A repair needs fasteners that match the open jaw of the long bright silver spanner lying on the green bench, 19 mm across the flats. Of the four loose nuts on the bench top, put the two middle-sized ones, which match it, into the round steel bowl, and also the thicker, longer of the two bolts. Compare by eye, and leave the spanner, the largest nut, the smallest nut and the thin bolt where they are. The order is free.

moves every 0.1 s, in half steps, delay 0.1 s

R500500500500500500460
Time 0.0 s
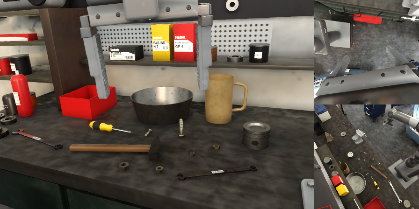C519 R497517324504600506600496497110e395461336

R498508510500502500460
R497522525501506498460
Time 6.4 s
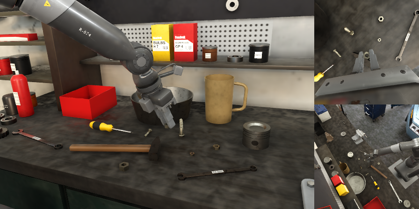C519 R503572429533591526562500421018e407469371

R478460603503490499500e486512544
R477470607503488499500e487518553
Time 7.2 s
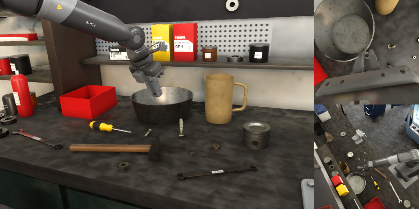C519 R495564477530589533574500433018e404482398

R493552598503490499500e512560569
R498564589
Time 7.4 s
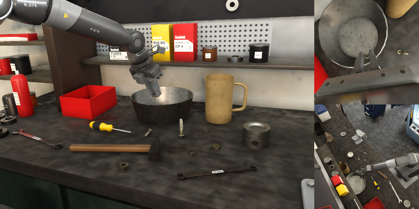C519 R494569488529589535577500436018e405488406

R500570579503496499500
R503572565
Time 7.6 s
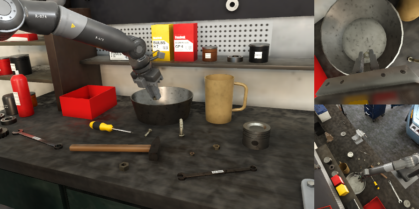C519 R494574495528589536578500437018e406492409

R505566553
R504558540e504554540
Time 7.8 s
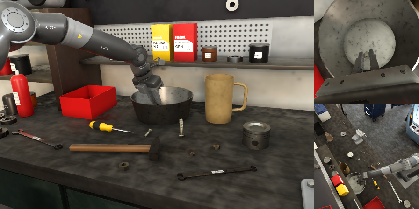C519 R494584504528589536579500438018e409502417

R504546529e500544534
R503532520
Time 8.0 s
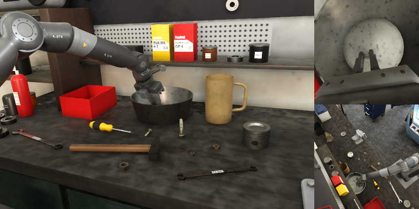C519 R494588507528589536579500438018e409504419

R503524514501500498516
hold
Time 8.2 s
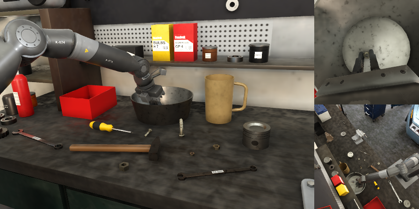C519 R495592509528589537579500438018e409508422

hold
hold
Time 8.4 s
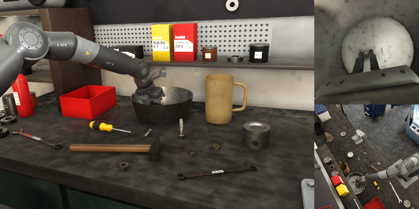C519 R495594510529588537579500438018e410509422

hold
R500500500
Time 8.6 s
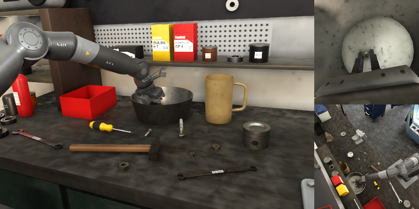C519 R495594510529588537579500438029e410509422

hold
hold
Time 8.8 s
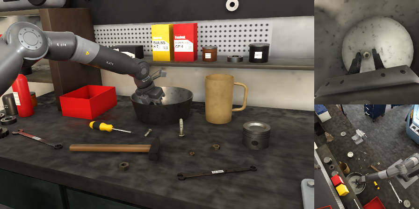C519 R495594510529588537579500438034e410509422

hold
R500480489500500500510
R500458477
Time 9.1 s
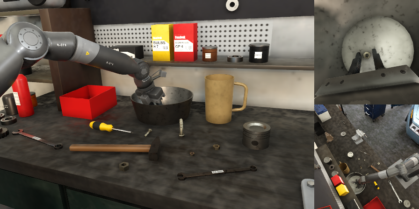C519 R495594510529588537579500438034e409508422

R505432459
R510420446
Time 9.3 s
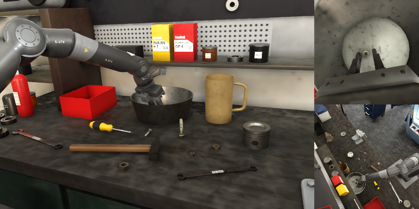C519 R495588507529588537579500438034e408503419

R515414431499498502500
R518422424
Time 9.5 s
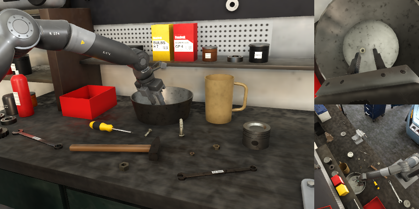C519 R496579501529588537579500438044e408496413

R526434416497498501500
R531446411498496499500
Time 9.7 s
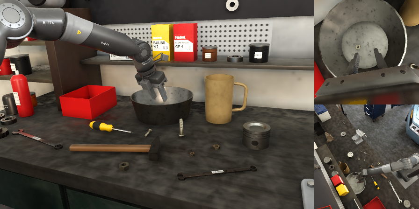C519 R498573495528588537579500439044e408493410

R537460407
R543470403499496502500
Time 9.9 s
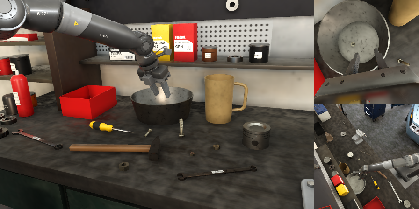C519 R501567485528589537580500440044e408488404

R548484403
R550496401499496502500
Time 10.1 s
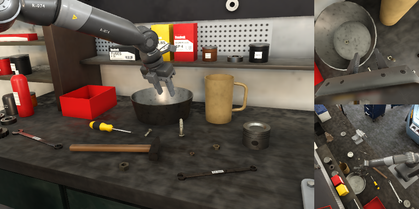C519 R507563472527589537581500441044e411483395

R551510406
R555518405498496499500
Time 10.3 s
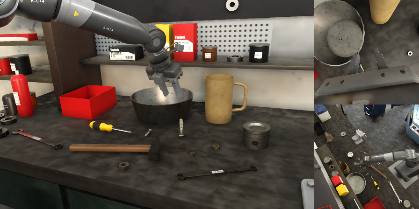C519 R510563465526589537581500442044e413482393

R555530412
R559538413500498500500
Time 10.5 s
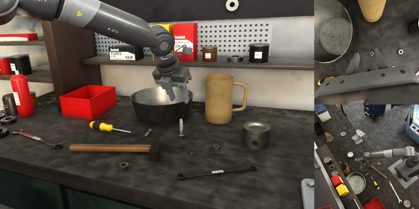C519 R516565455526589537582500443044e416481389

R558548419499496502500
R558556426
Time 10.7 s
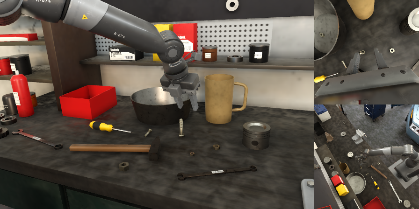C519 R522569446526589538583500444044e421481386

R558564436
R557570445
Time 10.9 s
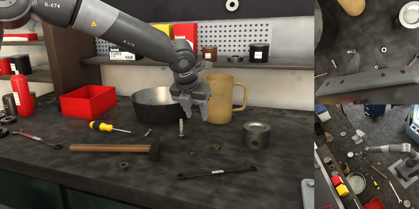C519 R528575438524589538583500445044e426484383

R546564462
R534552479
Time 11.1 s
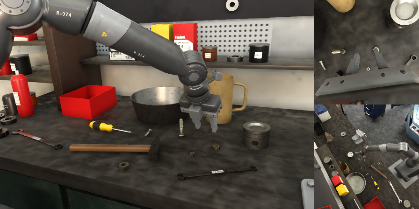C519 R534582432524590537584501445044e433488382

R521534491
R511520498
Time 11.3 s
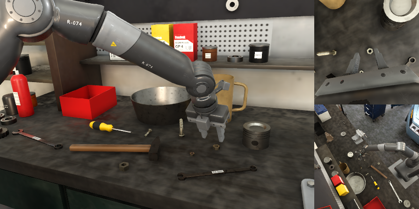C519 R538588429524589538583501445044e437491382

R506508500
R502506501
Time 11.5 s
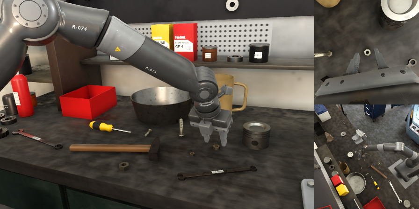C519 R539591429524589538584500445044e439493382

hold
R500500500
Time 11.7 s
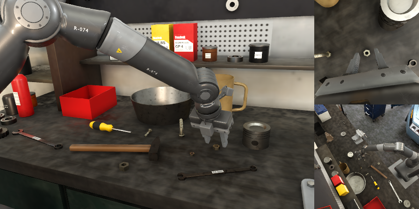C519 R540591429524589537583500445044e439493382

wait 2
R501508503
R502514507501500498460
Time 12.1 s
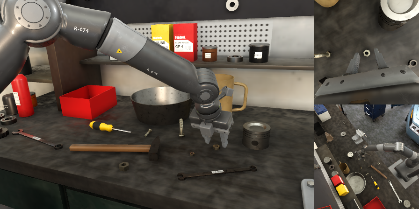C519 R540591429524589537583500445044e439493382

R502516507501500498460
R500510504500500500460
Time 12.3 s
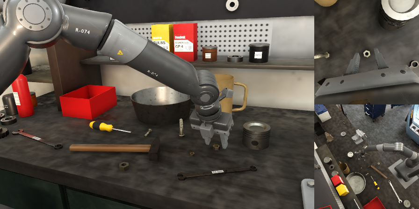C519 R540593429525589538583500445044e440494382

R501506503
R501502503500500500460
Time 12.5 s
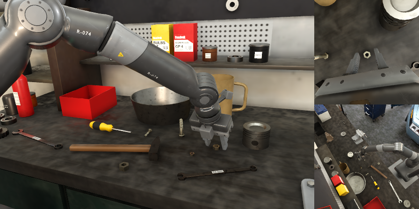C519 R540594430525589538583500445038e440495383

R500500500500500500467
hold
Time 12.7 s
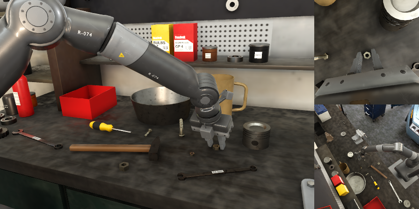C519 R540594430525589538583500445024e440495383

hold
hold
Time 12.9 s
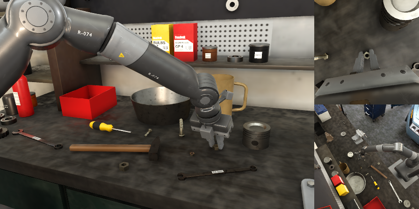C519 R540594430525589538583500445018e440495383

hold
R500500500
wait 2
R495480507
R492456514
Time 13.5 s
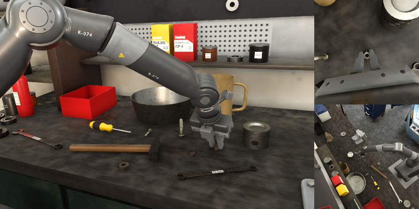C519 R540594430525589538583500445018e440494383

R485430529
R478416541
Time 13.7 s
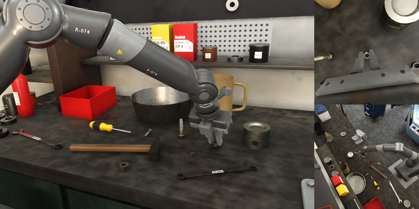C519 R539589432525589538583500445018e437492383

R468410556
R463418563500502500500
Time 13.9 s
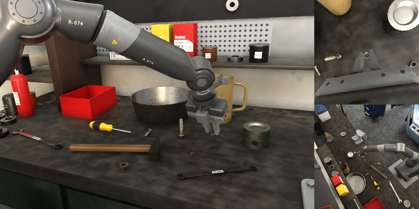C519 R537582436525589538583500445018e435490384

R459430574500504500500
R454440581501504498500
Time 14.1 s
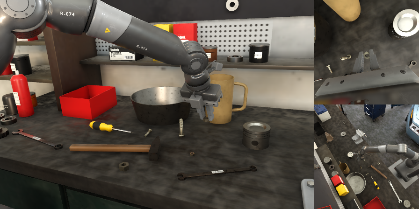C519 R533573442525589538583500444018e430488386

R450454588
R448466592501504498500e458502542
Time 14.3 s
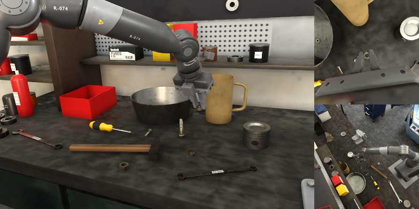C519 R527565453526589537582500443018e423486391

R448482593e463510548
R448492598500504500500
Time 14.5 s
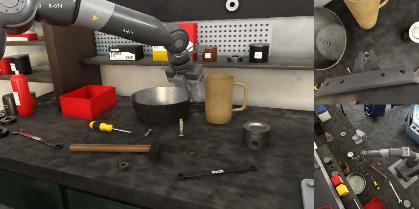C519 R522562463527589537581499442018e419487396

R451508595502504501500
R451522597
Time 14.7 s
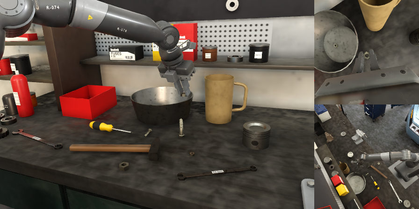C519 R517562473527589537581500441018e416489401

R457538591501502498500
R460550588501504498500
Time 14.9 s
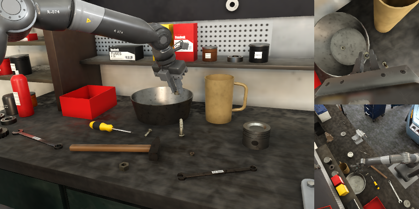C519 R512565483528589537580500440018e415493406

R468564580
R476572570
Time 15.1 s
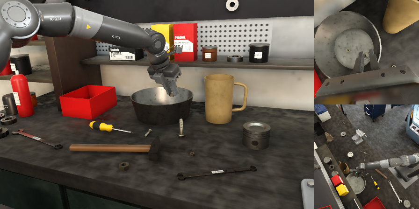C519 R508571492529589536579499439018e414498411

R486576554
R493570540
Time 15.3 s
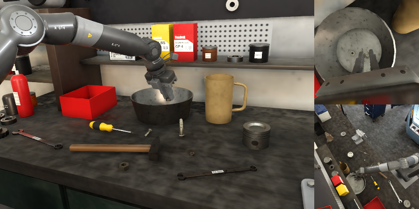C519 R506579499529589536579499439018e414503416

R500562528
R502552518
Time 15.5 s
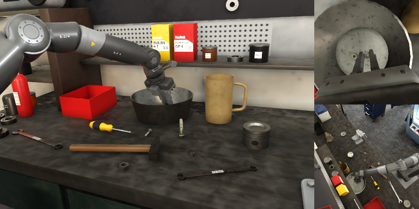C519 R505586503529589537579499439018e415508419

R505538510
R504524506500500500516
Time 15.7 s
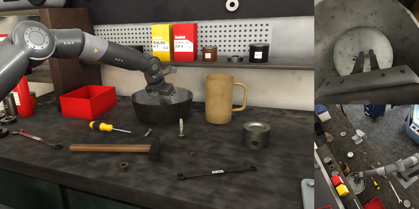C519 R506590504529589537579499439018e416509419

R502512501
R500504500
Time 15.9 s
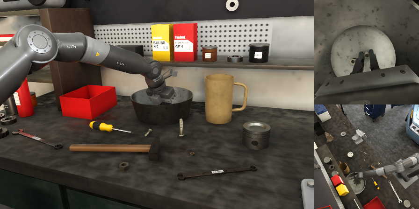C519 R506593505529588537579499439018e417511420

hold
hold
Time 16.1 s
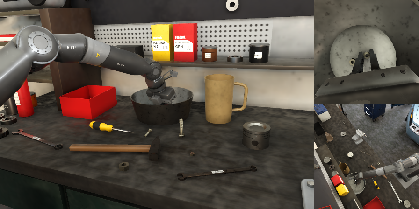C519 R506594505529589537579499439024e417512420

hold
hold
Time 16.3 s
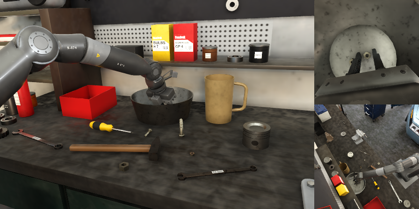C519 R506594505529589537579499439034e417512420

hold
R501478498500500500510
R501454492
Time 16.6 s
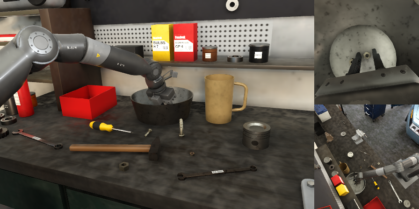C519 R506594505529589536579499439034e417512420

R504428478
R506416462500502500500
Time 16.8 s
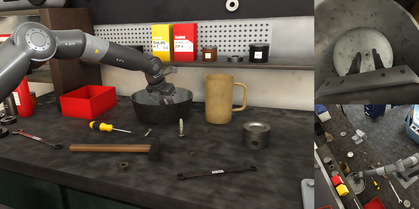C519 R506588504529588537579499439034e416510419

R509410442
R512416430499502502500
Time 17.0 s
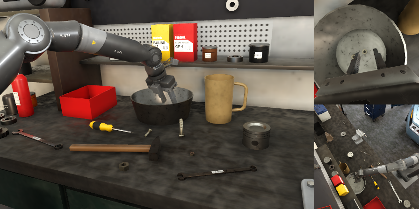C519 R507578500529588537579499438044e415504416

R515430416499504502500
R516442408499504502500
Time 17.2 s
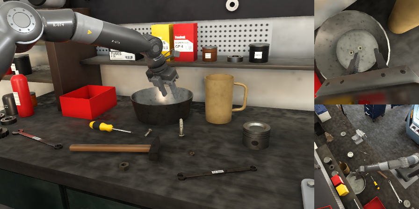C519 R508570491529589536578500438044e414498411

R517460399497504501500
R518478396497504501500
